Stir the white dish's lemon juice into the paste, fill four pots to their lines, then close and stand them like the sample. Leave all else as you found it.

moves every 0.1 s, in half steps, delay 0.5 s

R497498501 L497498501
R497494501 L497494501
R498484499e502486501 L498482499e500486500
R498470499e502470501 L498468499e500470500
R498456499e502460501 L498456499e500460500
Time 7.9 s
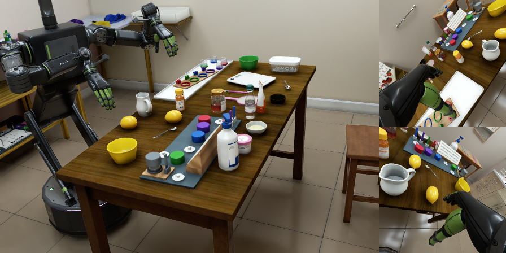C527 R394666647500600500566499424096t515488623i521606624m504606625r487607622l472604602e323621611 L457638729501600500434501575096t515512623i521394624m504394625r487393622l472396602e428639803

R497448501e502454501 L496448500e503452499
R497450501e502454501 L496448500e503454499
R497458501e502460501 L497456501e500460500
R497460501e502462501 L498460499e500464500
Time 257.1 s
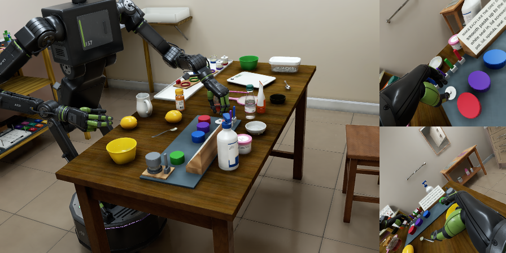C527 R409653582588526539541500409083t515497625i524595627m507596626r490540566l479539560e286626607 L518678625502600493423506563020t515471624i523436626m506436626r490460566l479460559e470642715

Ri501504498
Ri500504498
Ri500504498
Ri500504498 L498498503
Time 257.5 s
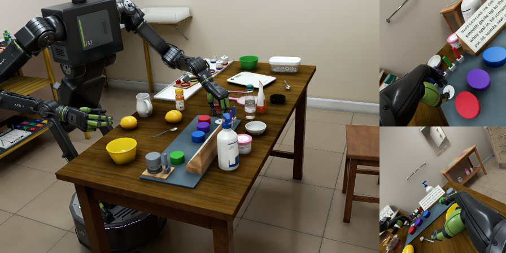C527 R409653582588526539541500409084t515497625i523595627m507596626r490540566l479539560e286626607 L518680625502600493423506563020t515471624i523436626m506436626r490460566l479460559e469642715

Ri500504498 L499498506
Ri500504498 L499498506
Ri501504498 L500498504
Ri501504498
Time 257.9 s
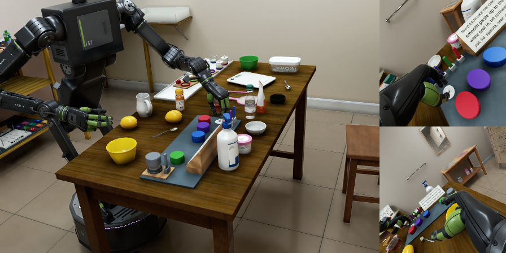C527 R409653582588526539541500409084t515497625i524595627m507596626r490540566l479539560e286626607 L518680625502600493423506563020t515471624i523436626m506436626r490460566l479460559e469642715

Ri501505498
Ri500505498
Ri500505498 Le493506496
Ri500504498 Le476520486
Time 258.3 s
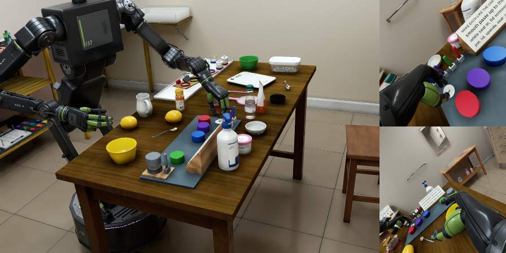C527 R409653582588526539541500409083t515497625i523595627m507596626r490540566l479539560e286626607 L518680626502600493423506563020t515471624i523436626m506436626r490460566l479460559e468643715

Ri500504498 L497498501500502500500e461528475
Ri500504498 Le457528470
Ri501504498 Le456524468
Ri501504498 Le459522467
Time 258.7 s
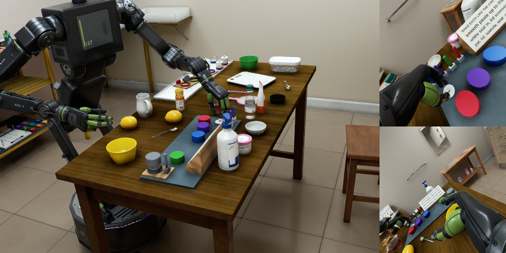C527 R409653582588526539541500409084t515497625i524595627m507596626r490540566l479539560e286626607 L518680626502600493423506563020t515471624i523436626m506436626r490460566l479460559e468643715

Ri501504498
Ri500504498
Ri500504498
Ri500504498
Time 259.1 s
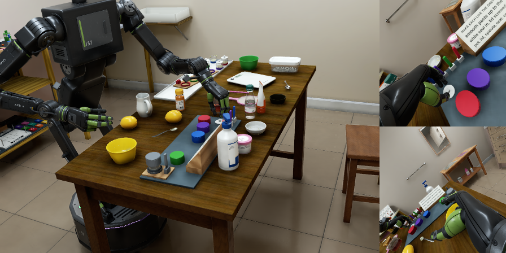C527 R409653582588526539541500409084t515497625i523595627m507596626r490540566l479539560e286626607 L518680626502600492423506564020t515471624i523436626m506436626r490460566l479460559e462647711

Ri500505498
Ri500505498
Ri501505498
Ri501504498
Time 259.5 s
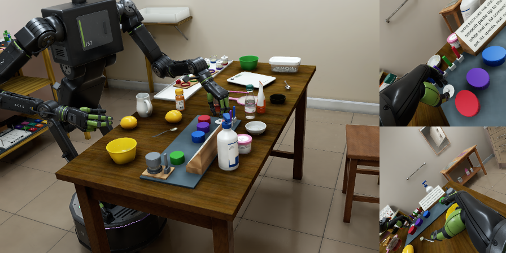C527 R409653582588526539541500409083t515497625i524595627m507596626r490540566l479539560e286626607 L517680626502600493423506563020t515471624i523436626m506436626r490460566l479460559e456650707

Ri501504498
Ri500504498
Ri500504498
Ri500504498
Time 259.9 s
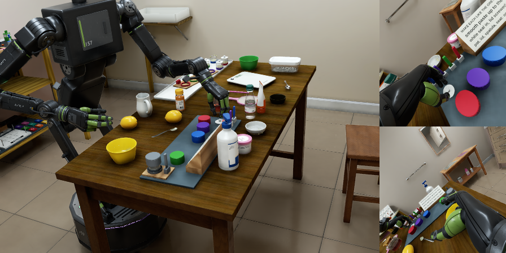C527 R409653582588526539541500409084t515497625i523595627m507596626r490540566l479539560e286626607 L518680626502600493423506563020t515471624i523436626m506436626r490460566l479460559e456650707

Ri500504498
Ri501504498 L502502504
Ri501504498 L505506503
Ri501504498 L505508503499500502500
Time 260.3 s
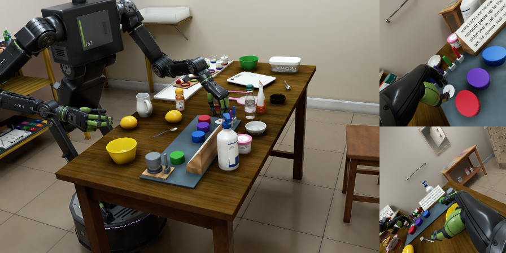C527 R409653582588526539541500409084t515497625i524595627m507596626r490540566l479539560e286626607 L518680626502600493423506563020t515471624i523436626m506436626r490460566l479460559e457650707

Ri500505498 L505508503
Ri500505498 L504508505
Ri500505498 L500508504
Ri500504498 L498510503
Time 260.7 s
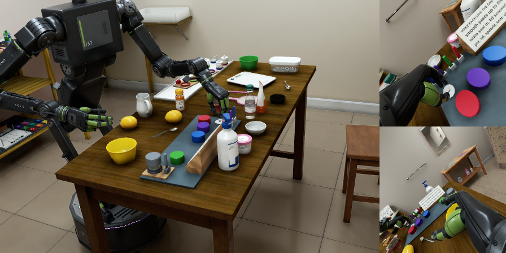C527 R409653582588526539541500409083t515497625i523595627m507596626r490540566l479539560e286626607 L518680626502600493423506563020t515471624i523436626m506436626r490460566l479460559e457650707

Ri500504498 L497510501
Ri501504498 L497510501
Ri501504498 L501508503
Ri501504498 L503508502
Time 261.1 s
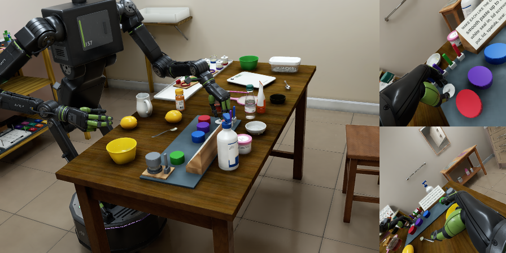C527 R409653582588526539541500409084t515497625i524595627m507596626r490540566l479539560e286626607 L519683626501600492423506563020t515471624i523436626m506436626r490460566l479460559e457650707

Ri500504498 L506508501
Ri500504498 L503508502e506496506
Ri500504498 L501498503m500498500e500500500
Ri500504498 Lt500499500
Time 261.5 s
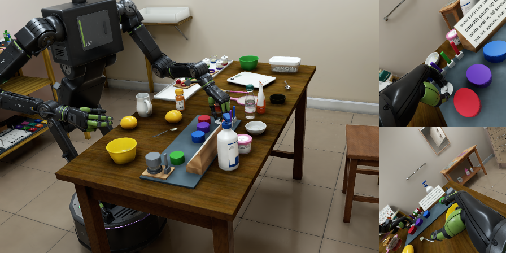C527 R409653582588526539541500409083t515497625i524595627m507596626r490540566l479539560e286626607 L518685627501600492423506563020t515471624i523436626m506436626r490460566l479460559e456651707

Ri500505498
Ri501505498
Ri501505498
Ri501504498
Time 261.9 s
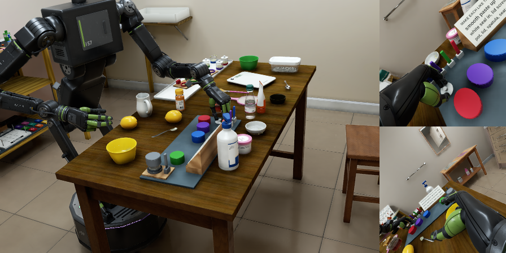C527 R409653582588526539541500409083t515497625i524595627m507596626r490540566l479539560e286626607 L519686626502600492423506563020t515471624i523436626m506437625r490460566l479460559e457650708

Ri500504498 L502498504t500495500i500506500m500504500
Ri500504498
Ri500504498 L502498501t500501500i500506500m500505500
Ri500504498 Li500501499m500505500
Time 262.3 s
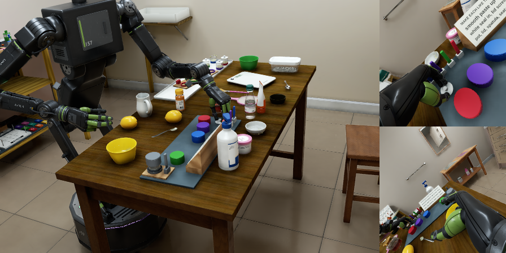C527 R409653582588526539541500409084t515497625i523595627m507596626r490540566l479539560e286626607 L519686626501600492423506563020t515471624i523436626m506435625r490460566l479460559e456650707

Ri500504498 Lt500501499m500505500
Ri501504498 Lm500505500
Ri501504498 Lm500505500
Ri501505498 Li500499500m500505500
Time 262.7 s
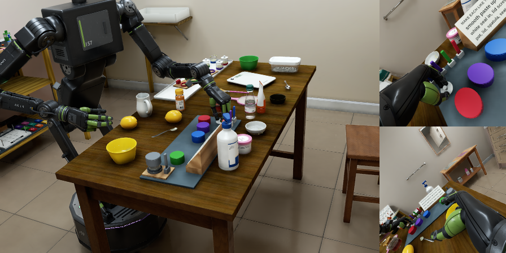C527 R409653582588526539541500409083t515497625i524595627m507596626r490540566l479539560e286626607 L520686627501600492423506563014t515469625i524440626m506439625r490460566l479460559e456650707

Ri500505498 Lt500496499i500501500m500501499
Ri500505498 Lt501492498i499503499m500501498r500500498l500500498
Ri500504498 Lt501492498i499504499m500501498r500500497
Ri500504498 Lt500494499m500502499l500500497
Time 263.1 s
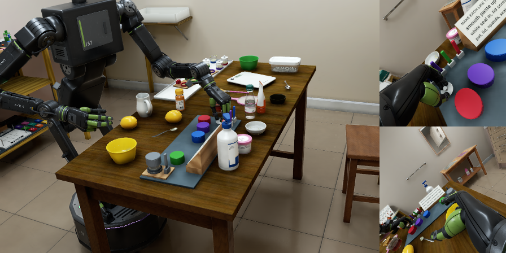C527 R409653582588526539541500409083t515497625i523595627m507596626r490540566l479539560e286626607 L520686626501600492423506563013t515471624i524441625m506444625r490460566l479460559e456650707

Ri500504498 Lt500499500i500501500m500500501r500500497
Ri501504498 Li500502499r500500497l500500498
Ri501504498 Lt500498500m500501500l500500498
Ri501504498 Lt501496499i500503499r500500497l500499498
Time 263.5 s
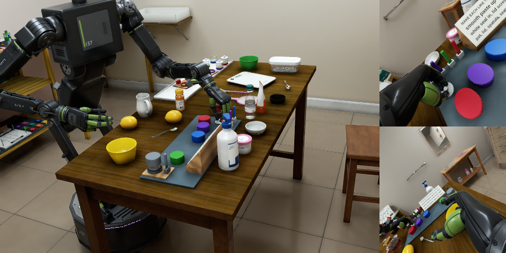C527 R409653582588526539541500409084t515497625i523595627m507596626r490540566l479539560e286626607 L520686627501600493423506563006t516466623i523442625m506447624r490460565l479460558e456650707

Ri500504498 Lt500498500i500502500l500499498
Ri500504498 L501496503t500497500r499499498l500499498
Ri500504498 Lt501496499i499504499m500501499l500499498
Ri500505498 Lt501495499r500499499
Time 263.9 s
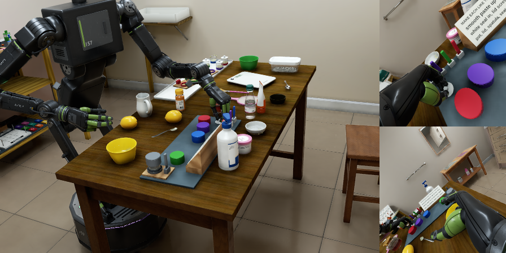C527 R409653582588526539541500409083t515497625i523595627m507596626r490540566l479539560e286626607 L520686626501600492423506563005t515465623i523442625m506447624r491460562l479460556e456650707

Ri500505498 Lt501494498i499505499m500503499r500499498
Ri501505498 Ll500500499
Ri501504498 Lm500502500r500499499
Ri501504498 Li499506498r500499499
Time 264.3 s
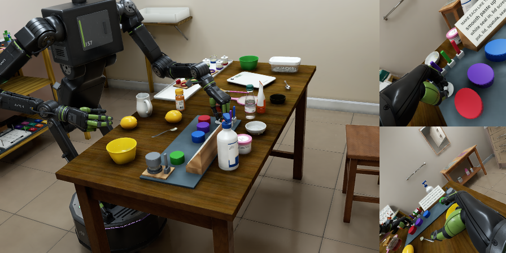C527 R409653582588526539541500409083t515497625i524595627m507596626r490540566l479539560e286626607 L520686627501600492423506563005t515464624i524442625m506448624r490459558l478459553e456650707

Ri500504498 Lt501494498r500498499
Ri500504498
Ri500504498
Ri500504498
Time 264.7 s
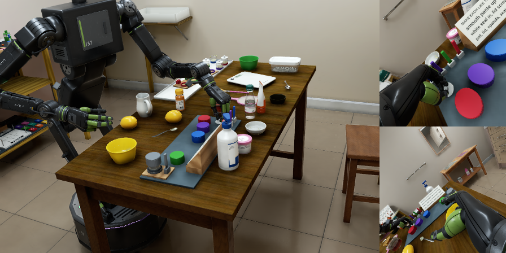C527 R409653582588526539541500409084t515497625i524595627m507596626r490540566l479539560e286626607 L520686627501600492423506563003t515464623i524443625m506450624r490458557l478458551e456650707

Ri500504498
Ri501504498 L499492502
Ri501504498 L499482502
Ri501505498 L499466502
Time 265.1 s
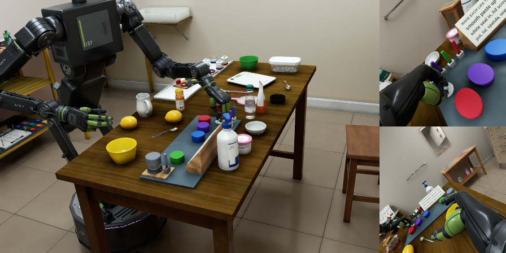C527 R409653582588526539541500409083t515497625i523595627m507596626r490540566l479539560e286626607 L520686627501600492423506563002t515464623i524443625m506450624r490457556l478459551e456650707

Ri500505498 L501452503
Ri500505498 L501436505500498500500
Ri500504498 L501424510500496500500
Ri500504498 L501412519500494500500
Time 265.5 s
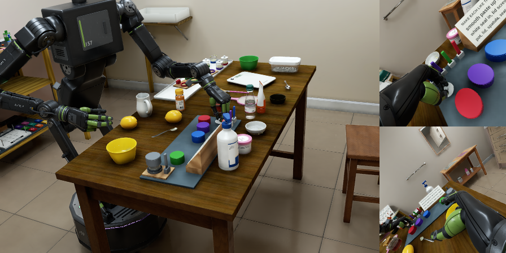C527 R409653582588526539541500409083t515497625i524595627m507596626r490540566l479539560e286626607 L519685627501600492423506563002t515464623i524443625m506450624r490457556l478459551e456650707

Ri500504498 L500406532500490500500
Ri501504498 L500410551500488500500t502493498i498507497
Ri501504498 L503426571500486500500t502492498i498508497
Ri501504498 L502450592500484500500t503491497
